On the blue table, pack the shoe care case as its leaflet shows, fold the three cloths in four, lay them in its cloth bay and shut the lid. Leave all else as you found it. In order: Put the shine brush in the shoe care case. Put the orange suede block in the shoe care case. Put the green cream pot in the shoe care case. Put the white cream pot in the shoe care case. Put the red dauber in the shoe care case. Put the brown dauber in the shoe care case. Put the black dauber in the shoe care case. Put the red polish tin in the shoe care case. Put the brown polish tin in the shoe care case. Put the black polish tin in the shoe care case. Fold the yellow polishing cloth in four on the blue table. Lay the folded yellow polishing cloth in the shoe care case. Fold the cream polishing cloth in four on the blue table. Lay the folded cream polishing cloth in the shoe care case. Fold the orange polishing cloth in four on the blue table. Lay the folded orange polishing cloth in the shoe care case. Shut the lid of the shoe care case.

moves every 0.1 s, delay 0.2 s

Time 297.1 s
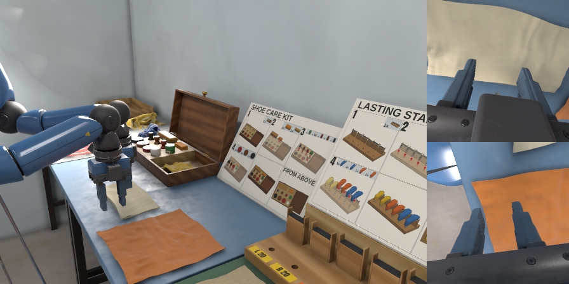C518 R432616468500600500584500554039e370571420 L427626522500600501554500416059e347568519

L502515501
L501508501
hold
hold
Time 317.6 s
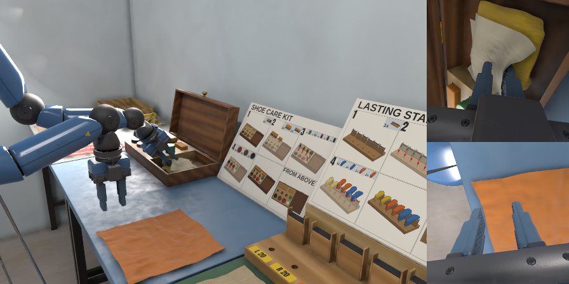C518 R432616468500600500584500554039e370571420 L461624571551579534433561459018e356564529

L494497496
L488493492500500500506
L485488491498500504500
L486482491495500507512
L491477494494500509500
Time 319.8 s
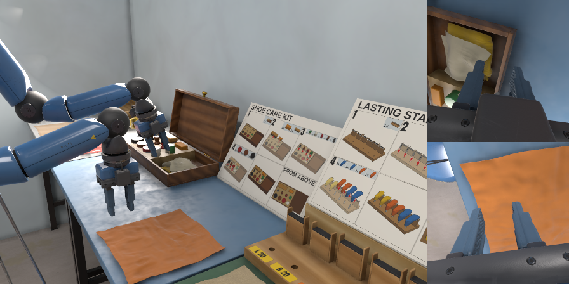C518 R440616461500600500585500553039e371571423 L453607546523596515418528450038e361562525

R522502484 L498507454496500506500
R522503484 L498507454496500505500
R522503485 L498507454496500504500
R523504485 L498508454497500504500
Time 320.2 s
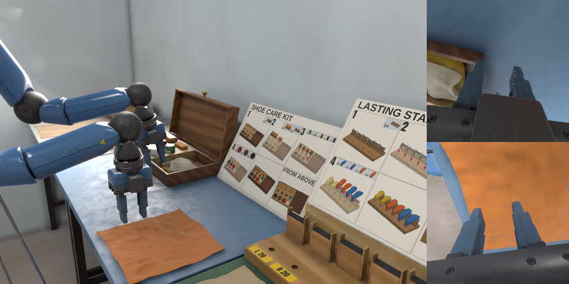C518 R449617454500600500585500553039e375571426 L452610526514598510416518449038e364561519

R524505485 L498509455497500504500
R525506485 L498510455497499504500
R525507485 L498512455497499504500
R524509486 L498516457497500504500
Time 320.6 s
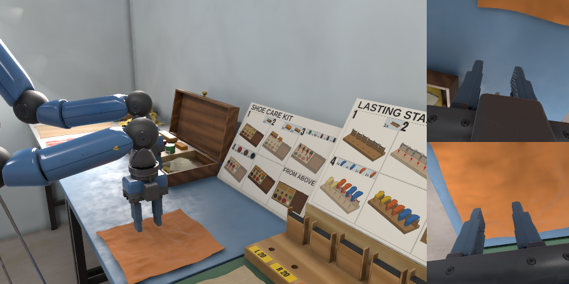C518 R459619448500600500585500553039e383571428 L451614506508600506415510448041e367559512

R523512487500499500500 L499520460497500503500
R520515489 L499523465497500503500
R515519492 L498525475498500503500
R509522495 L499526486499500501500
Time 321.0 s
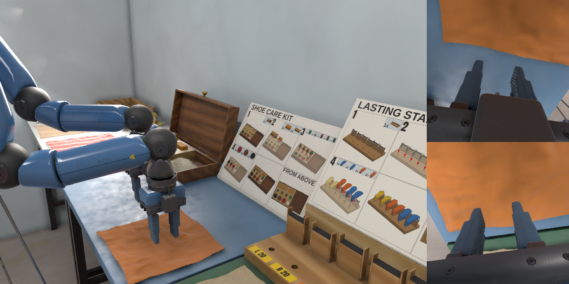C518 R470624441500600500585500553039e391571429 L451621487502600502415503447041e372555505

R505520498 L500524492
R502516499 L500519496
R501509500 L500510498
R500503500
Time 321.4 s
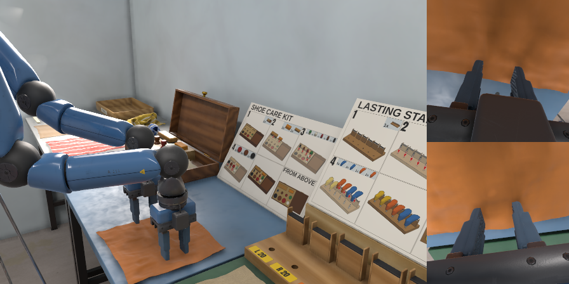C518 R475633439500600500585500553039e396570429 L450633479500600500415500447041e377550501

hold
hold
R499500500
R499502500 L499502500
R500505500 L499504500
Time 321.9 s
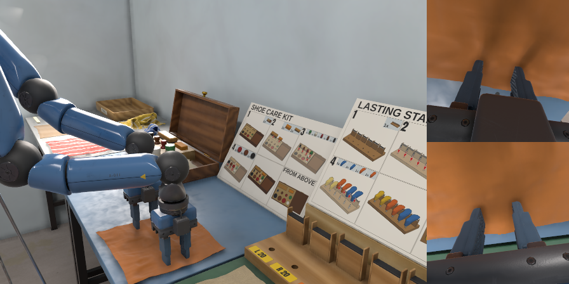C518 R475635439500600500585500553039e396570429 L450635478500600500415500447041e379548500

R500505500 L500504500
R500504500 L501503500
R500504500 L500503500500500500497
L500504500
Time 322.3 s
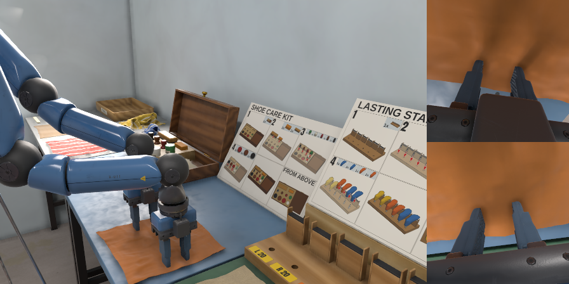C518 R475637439500600500585500553039e396570429 L450637478500600500415500447041e379548500

hold
R500503500500500500497 L500503500500500500504
L500503501500500500507
hold
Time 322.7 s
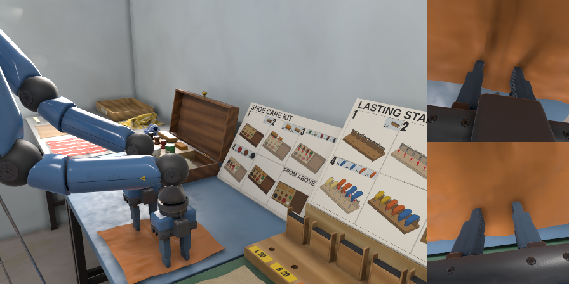C518 R475637439500600500585500553039e396570429 L450637478500600500415500447038e380547500

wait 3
R500504500 L499503500
hold
R500503500500500500495 L499503500500500500497
hold
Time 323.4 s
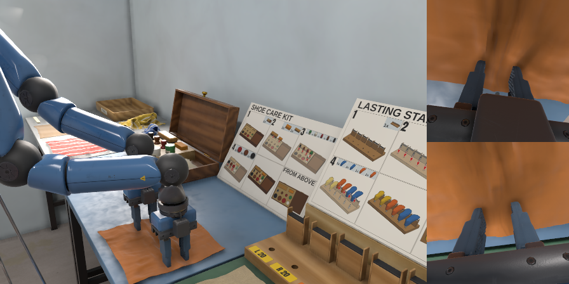C518 R475637439501600500585500553037e396570429 L450636478500600500415500447035e380548500

hold
hold
hold
L500504501
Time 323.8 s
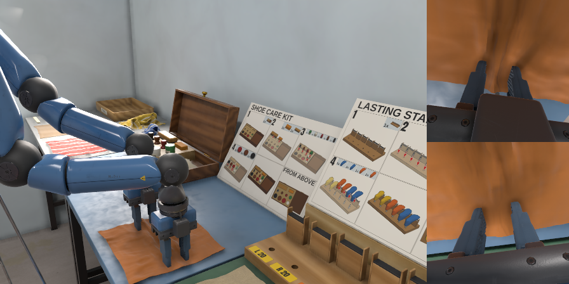C518 R475637439501600500585500553033e396570429 L450636478500600500415500447032e379548500

hold
L500503501
hold
R500504500
hold
R500503500
hold
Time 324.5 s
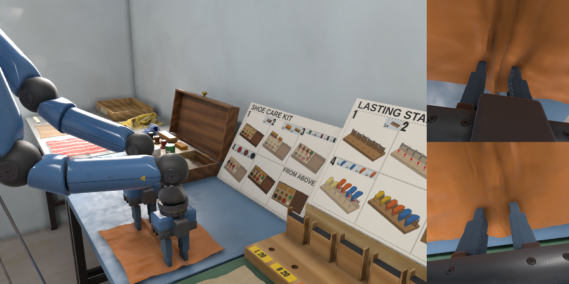C518 R475637439501600500585500553032e396570429 L450636478500600500415500447032e380548500

L499504501
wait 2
R500504500 L500503501
hold
L500504500
R500503500
hold
L499503501
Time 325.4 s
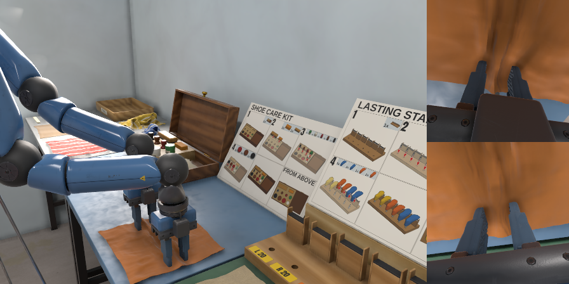C518 R475637439501600500585500553032e396570429 L450637478500600500415500447032e380547500

hold
R500504500
R500504500500500500496 L500504501500500501495
R500503500
L499504501500500500500
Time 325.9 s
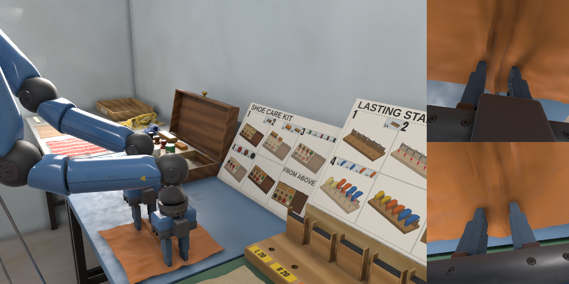C518 R475637439501600500585500553032e396570429 L450636478500600500415500447032e379548500

hold
L499503500
R500504500
R500504500500500500496 L499504500500500500497
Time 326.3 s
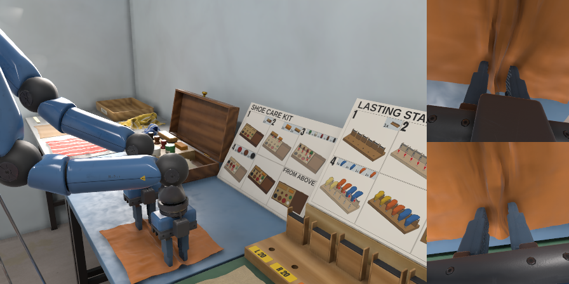C518 R475637439501600500585500553028e396570429 L450637478500600500415500447027e380548500

R500503500
R500503500500500501495 L499503501500500501495
hold
R500504500500500500496 L500504501500500500496
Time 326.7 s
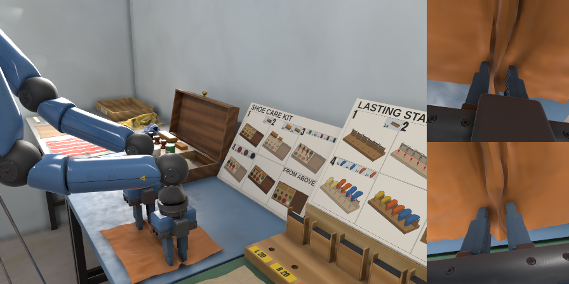C518 R475637439501600500585500553024e396570429 L450637478500600500415500447025e380548500

hold
R499503500500500500496 L499504500500500500496
hold
R500503500500500500496 L499503500500500500495
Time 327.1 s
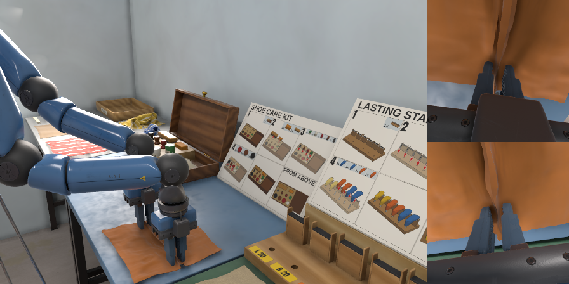C518 R475637439501600500585500553016e396570429 L450637478500600500415500447016e380547500

hold
R500504500500500501497
hold
L499504501
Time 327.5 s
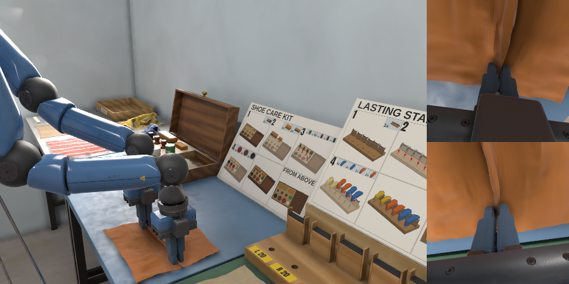C518 R475637439501600500585499553007e396570429 L450637478501600500415501447006e379548500

hold
L499504501500500501500
hold
hold
hold
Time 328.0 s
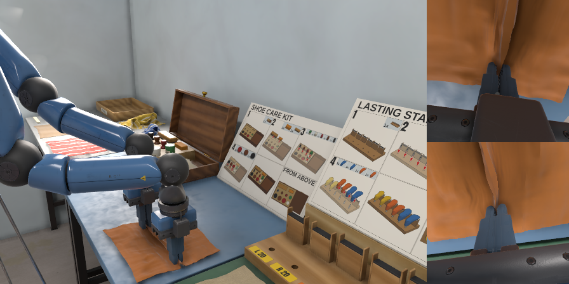C518 R475637439500600500585500553003e397570429 L450637478500600500415500447006e380547500

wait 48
R499500500 L499501501
R499498500 L499498501
R500498500 L500498500500500500495
hold
hold
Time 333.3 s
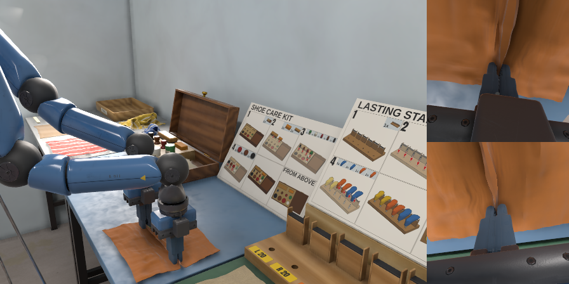C518 R475636439500600500585500553003e396570429 L450636478500600500415500447005e379548500

hold
hold
hold
hold
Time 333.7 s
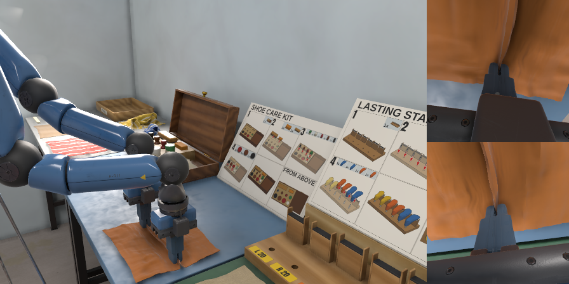C518 R475636439500600500585500553002e396570429 L450636478500600500415500447002e379548500

R501492500501500498500 L500493501501500499500
R502484500502499496500 L500485501502500497500
R502479501503499496500 L501479501503499496500
R502476502503500495500 L502476502503499495500
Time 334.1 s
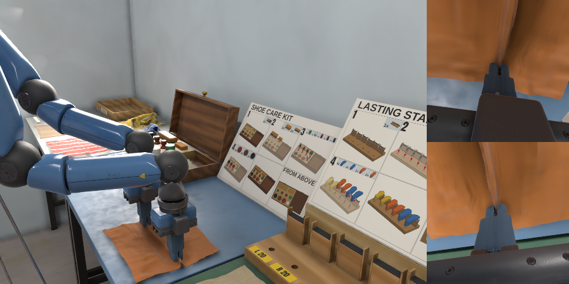C518 R475634439502600501585498553002e396570429 L451634478501600501415501447002e378549500

R503475503504500494500 L503475503504500494500
R504475504505500493500 L503474504505500493500
R504474506505500493500 L503474507505500493500
R503475509505500493500 L503475509505500493500
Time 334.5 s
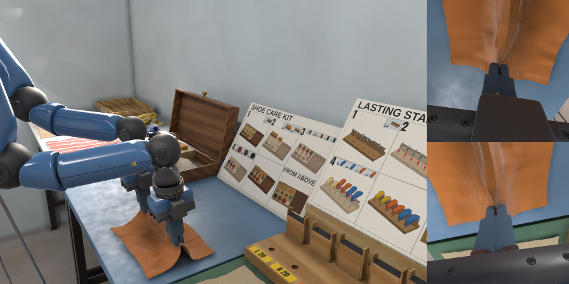C518 R477623440510599507584488554002e392570428 L451623479510599506416512447002e371554501

R502476512505500492500 L502477512505500492500
R502478516505500491500 L501479516505500492500
R500483520504500493500 L500483520505500493500
R497487523503500495500 L498487523504500495500
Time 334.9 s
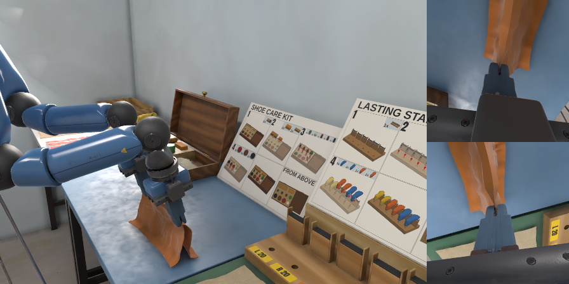C518 R478612444522597514581474552002e388571428 L453612484521597513418525448002e366558502

R495490524503500496500 L495491525503500496500
R494493524503500496500 L494492525503500496500
R494494525502500497500 L493493525503500496500
R493494525502500497500 L493495526502500497500
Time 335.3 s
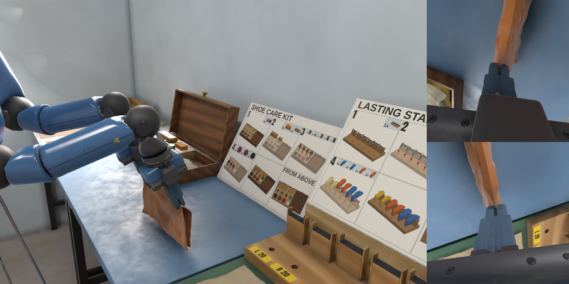C518 R476607454529594518579465551002e384571428 L451607494529594518421534450002e359562506

R493496525503500496500 L493496525502500497500
R493497525503500496500 L493497525503499497500
R492498525502499497500 L492498525503499497500
R492499525502499497500 L492499526502500497500
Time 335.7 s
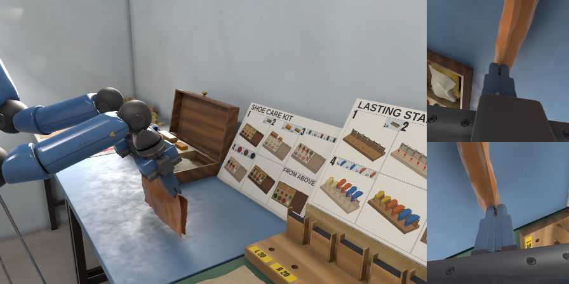C518 R474605465534591522577459549002e381571428 L448605505534592521423540451002e353565510

R492499525 L492500526501500497500
R491499525501500498500 L491500525501500498500
R491500525502500498500 L491500525502500498500
R491501525502500498500 L491500525502500498500
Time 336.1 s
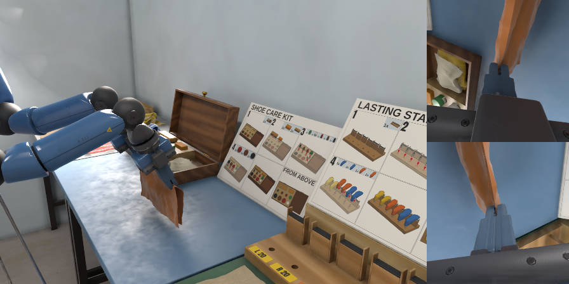C518 R470604477538590524575456549002e379571427 L445604516537590523425544451002e346568514

R491501524501500498500 L491500524502500498500
R491500523501500498500 L492500523502500498500
R492500520502500498500 L492501520
R494500517 L493501517501499498500
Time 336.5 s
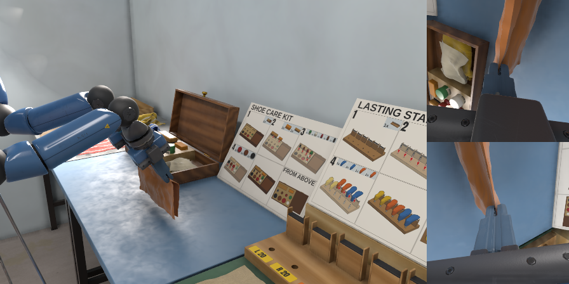C518 R466605488540588525574452548002e379571427 L441604527540588525426547453002e340569517

R494501514501500499500 L495501514
R495500511 L495500511501500499500
R498500506 L497500506
hold
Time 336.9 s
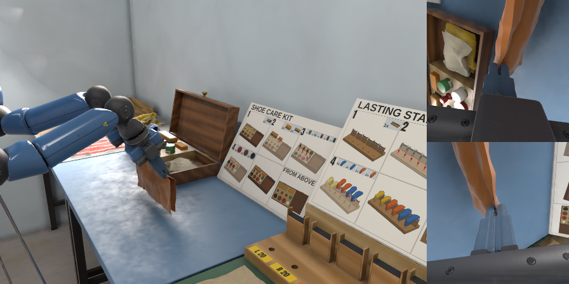C518 R463605495542587527573450547002e380571428 L438605534542587527427549453002e336570518

hold
hold
hold
hold
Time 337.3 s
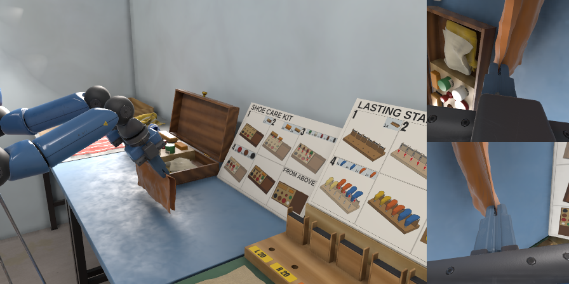C518 R463605496542587527573450547002e380571428 L438605535542587527427550453002e335570518

hold
hold
hold
hold
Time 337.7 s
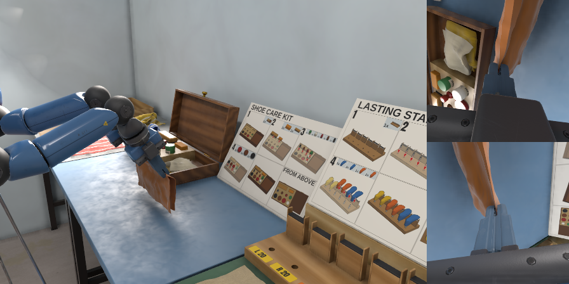C518 R463605496542587527573450547002e380571428 L438605535542587527427550453002e335570518

hold
hold
hold
R499500499 L499500500
R497504498500500499500 L497504499
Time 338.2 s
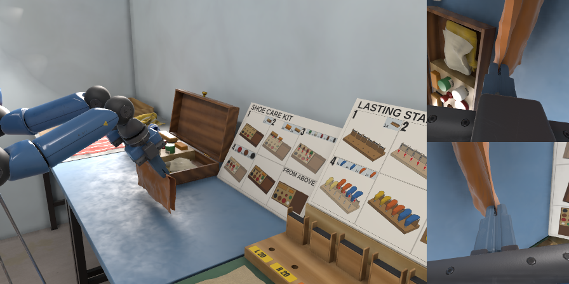C518 R463605496542587527573450547002e380571428 L438605535542587527427550453002e335570518

R496509497501500498500 L495509497501500499500
R493513495502500498500 L493513495502500498500
R491514494502500498500 L490514494502500497500
R489513493501500497500 L488513493502500497500
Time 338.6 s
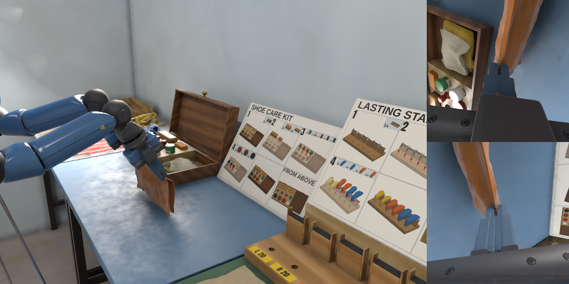C518 R462608495544586528572448546002e378571427 L436608534543586528428551454002e333571518

R487512492501500497500 L487512492501500497500
R486512491502500497500 L487512492501500497500
R486512491502500497500 L487511492502500497500
R487512492502500498500 L487512491502500498500
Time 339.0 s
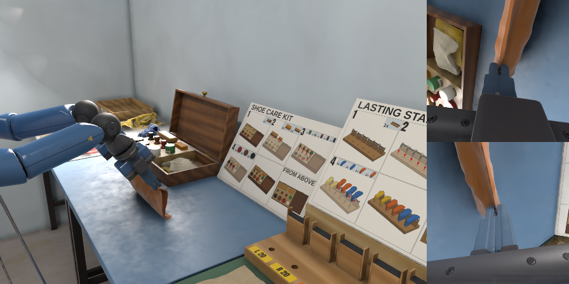C518 R457614492547583530570445545002e372571421 L431614531547583530430555455002e325571518

R488513492502500498500 L487514492502500498500
R489514492501500497500 L488515493501500498500
R489515493501500497500 L489515493501500498500
R489516493501500498500 L489515493502500498500
